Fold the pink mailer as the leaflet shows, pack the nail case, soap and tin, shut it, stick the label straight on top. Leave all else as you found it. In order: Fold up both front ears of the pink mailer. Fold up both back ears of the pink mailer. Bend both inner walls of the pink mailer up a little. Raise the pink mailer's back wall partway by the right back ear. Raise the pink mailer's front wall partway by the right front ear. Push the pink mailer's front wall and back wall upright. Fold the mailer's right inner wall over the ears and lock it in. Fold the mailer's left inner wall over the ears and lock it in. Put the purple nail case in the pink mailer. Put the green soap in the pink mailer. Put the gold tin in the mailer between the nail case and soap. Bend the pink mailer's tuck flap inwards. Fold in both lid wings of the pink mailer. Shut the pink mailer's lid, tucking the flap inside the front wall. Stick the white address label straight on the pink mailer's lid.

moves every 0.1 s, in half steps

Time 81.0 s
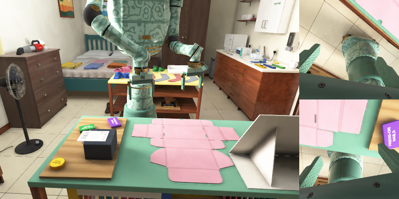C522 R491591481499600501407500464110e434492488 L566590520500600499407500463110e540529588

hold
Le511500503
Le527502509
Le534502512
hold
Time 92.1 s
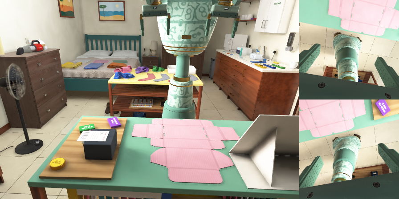C522 R508513487505600500400505505110e452454536 L584512483494600501400494505110e652453512

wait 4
L501498502
hold
hold
hold
R501500502e500508500 Le500502500
R501506502e500512500 L501504502e500504500
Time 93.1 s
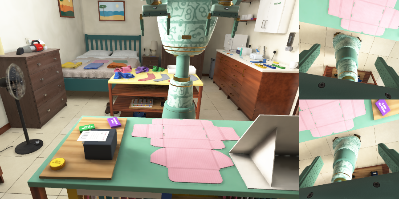C522 R508513487505600500400505505110e452455536 L584512483494600501400494505110e653453512

R501512502e500512500 L500512500e499508498
R500518500e500516500 L500518500e499514498
R500524500e500522500 L501526502e501520498
R500530500e499528498 L501532502e500526500
R501538502e499536498 L501538502e499536498
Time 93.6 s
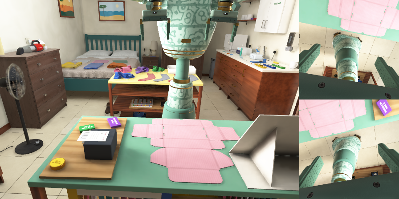C522 R508519487505600500400505505110e451460536 L584518483494600501400494505110e653458512

R501544502e499540498 L500542500e499540498
R501548502e499544498 L500548500e499542498
R500550500e499544498 L500550500e499542498
R500544500e499540498 L501544502e499540498
R501540502e499538498 L501540502e499536498
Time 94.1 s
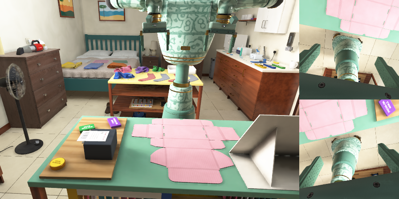C522 R508532487505600500400505505110e451471535 L584531483494600501400494505110e653469511

R501532502e498532499 L500532500e501530498
R501536502e498536499 L500536500e501536498
R500538500e498538499 L501538502e501538498
R500536500e499536498 L501536502e501536496
R500538500e499536496 L500538500e501536496
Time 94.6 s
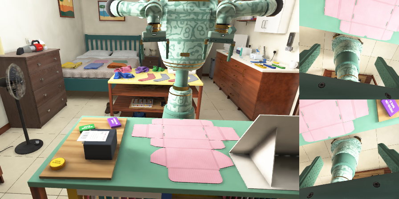C522 R509542487505600500400505505110e451481535 L584541483494600501400494505110e653478510

R501542502e497542497 L500542500e501542496
R501546502e497546497 L500544500e501544496
R500542500e497542497 L500540500e501540496
R500542500e497542497 L501542502e501540496
R501540502e497540497 L501542502e501540496
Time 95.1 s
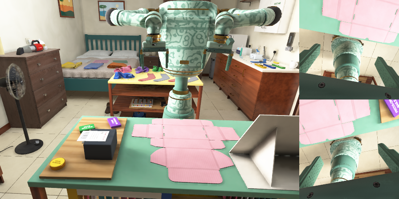C522 R509554487505600500400505505110e450493534 L584553483494600501400494505110e653490509

R501536502e497536497 L501536502e501536496
R500536500e497534497 L500536500e501536496
R500534500e497534497 L500536500e501534496
R500532500502500499500e497532497 L500532500e501532496
R500532500e497532497 L501530502e501530496
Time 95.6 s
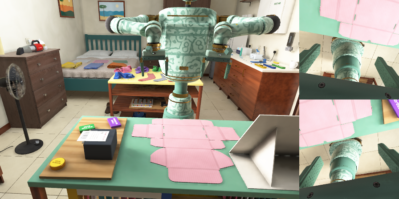C522 R509564487506600500400506505110e450502533 L584563483494600501400494505110e653499508

R500528500e497530497 L501528502e501528496
R501528502e495528497 L500528500e500528494
R501532502e495534495 L500532500e500534494
R500542500e495540495 L501542502e502540493
R500542500e495540495 L500542500e502540493
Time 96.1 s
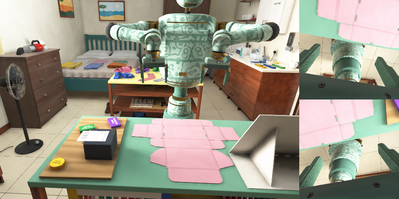C522 R509573487506600500400506505110e449511532 L584572483494600501400494505110e654508506

R501540502e495540495 L500538500e502538491
R501540502e494542493 L501540502e502540491
R500542500e494544493 L501544502e502544491
R500538500e494540493 L500540500e502540491
R500540500e494540493 L500540500e502540491
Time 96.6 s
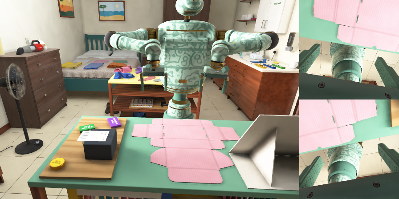C522 R509584487506600500400506505110e447522530 L584583483494600501400494505110e655519504

R501540502e494540493 L501540502e502540491
R501536502e494538493 L501536502e502536491
R500536500e494538493 L501536502e501536489
R500540500e494538491 L500538500e501538489
R501546502e494542491 L500544500e501542487
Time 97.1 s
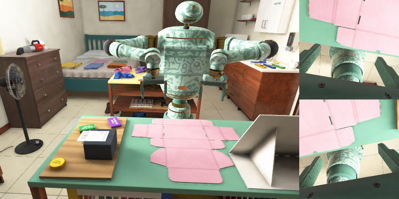C522 R509595487506600500400506505110e446533528 L584594483494600501400494505110e655529502

R500542500e494542491 L500542500e501542487
R500540500e494542491 L501540502e503540489
R501536502e494538491 L499536502e503538489
R501538502e494538491 L501538502e501538487
R501538502e494538491 L500536500e503536487
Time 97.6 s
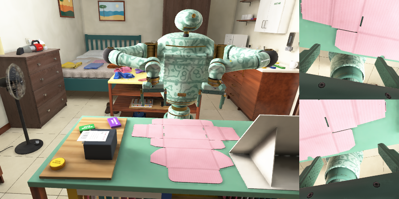C522 R509606487506600500400506505110e444544525 L584605483494600501400494505110e656540499

R500532500e494536491 L500532500e503532487
R500524500e492530492 L501526502e503528489
R501518502498500501500e494520493 L501520504e502520491
R501512502 L501512502
hold
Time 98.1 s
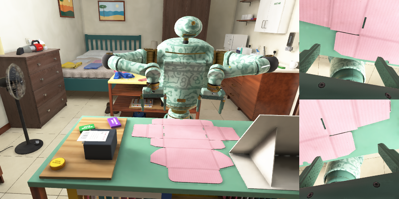C522 R509613487505600500400505505110e443551523 L584611483494600501400494505110e657546496

hold
R501502502
hold
hold
R502506501500500500472 L501506502500500500472
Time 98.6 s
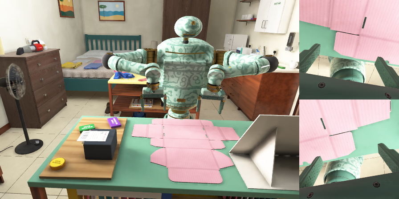C522 R509613487505600500400505505110e443551523 L584612483494600501400494505110e657546496

R513540501 L507542502
R522574498499500498476 L514580505498500501464
R522580498 L511586503
R512566499 L505570503
R507544502 L501546504
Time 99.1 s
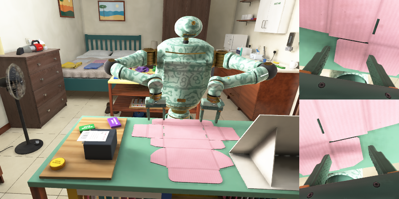C522 R513628487506600500400506505074e446560521 L586628484494600500400494505074e657557496

R502526501 L499526502
hold
hold
R502510499 L499516502
hold
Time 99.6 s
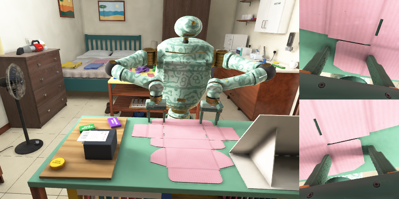C522 R513631487505600499400505505074e447561520 L586630484496600499400496505074e656558496

L497514503
R509504502 L490508503
R517500502 L485500504
R521500501 L480500503
R516500500 L482500503
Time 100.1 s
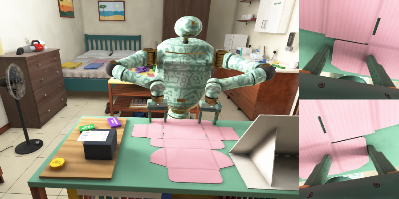C522 R515631487505600500400505505074e449561519 L584630484496600500400496505074e655558495

R513502501 L488500501
hold
hold
R507500511501504496500 L495500503501504504500
R509500520501508496500 L495500505501508504500
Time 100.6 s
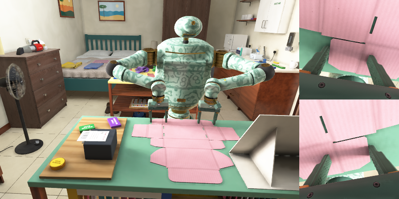C522 R516631488505600500400505506075e449561518 L583630484496600500400496506075e654558495

R511500528499508496500 L496500507501510504500
R511500528499508496500 L496500509501508504500
R511496520501506496500 L496496507501506504500
R511494510 L495492505
R509488502 L493488504
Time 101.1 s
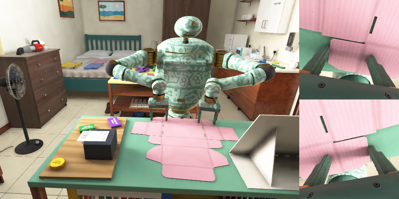C522 R517630492504600499401505511075e448561519 L583629485496600500401496511075e655558495

R509484502 L490484503
R511478501 L488478503
R515474500 L486474504
R518470499 L481470505
R524468498500500494500 L476468504
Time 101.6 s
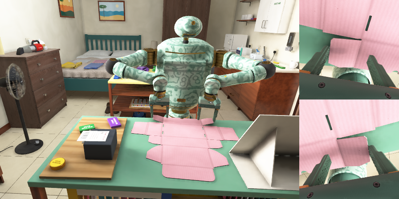C522 R518625492504600499401504511076e449557518 L582624485496600500401496511076e654554495

R531466498498500484500 L470464506502500514500
R532466498497500474486 L466466505503500526486
R532472498496500470500 L469472506504502532500
R534484497497500466486 L467484507505502534487
R530492496498500468500 L470492506506500531500
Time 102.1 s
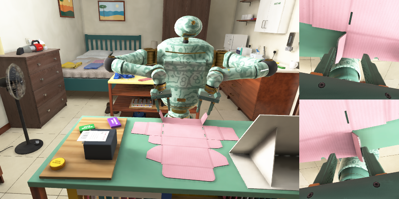C522 R524615492522598497403522511050e445556521 L576614486479598501403479512051e658553497

R526502497498500469488 L472500505506500530487
R528508495497500472500 L472506505506500530500
R526512495497500474492 L472512505505500528493
R526518495497500480500 L472518505503500520500
R528520497498500486500 L472520505502500514500
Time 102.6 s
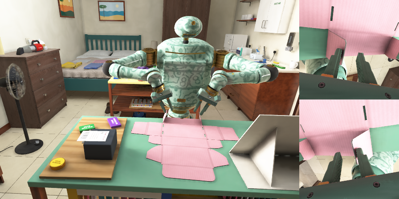C522 R531616491542590496410543511030e442563525 L569615487458591505410458511030e662560500

R531516498498500492500 L470516506
R529520499 L472520505
R522530498 L476530504
R514538498 L486538502
R506538500 L492538502
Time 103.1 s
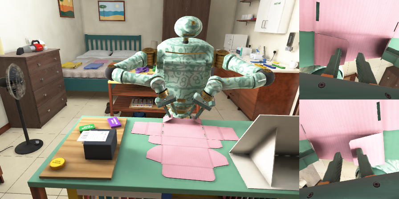C522 R537623490545589495412546510029e446569522 L563622487455589505411455511030e658566498

R502532499 L499532502
R501520502 L501518502
hold
hold
R492464502502500508503 L508464500502500491500
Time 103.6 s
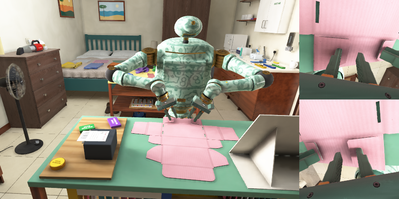C522 R538626490545589494412546510029e447571523 L562625488455589504412455511030e657568498

R485422500502500516509 L515422496500500484509
R475408490501500520500 L525408483497500480500
R461426477504500522515 L533426469498500478520
R442456453504500524500 L547458442498500476500
R429484434504500524507 L554486420498500476508
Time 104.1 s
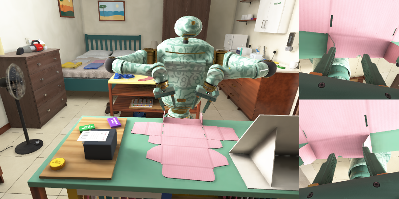C522 R528609485529596497405529511053e448555519 L570608480472596503405472511052e655552495

R436506420503500520500 L546506407499500480500
R448518412501500518506 L532516401497500482506
R457526406500500516500 L521526397496500485500
R462530402502500514506 L515530399496500486505
R465530404501500512500 L513532399497500488500
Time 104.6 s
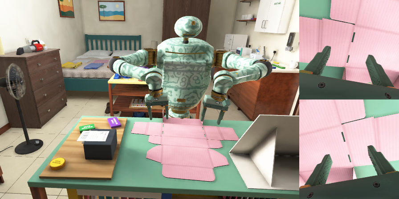C522 R514614461513599499402513512072e456555512 L578613454487599502402487511071e646552491

R466532408499500511500 L514534401497500488503
R473538428498500509500 L510538425497500490500
R484544453498500507500 L506544451496500493500
R494548477497500505500 L502548477
R500548494499500502503 L498548494
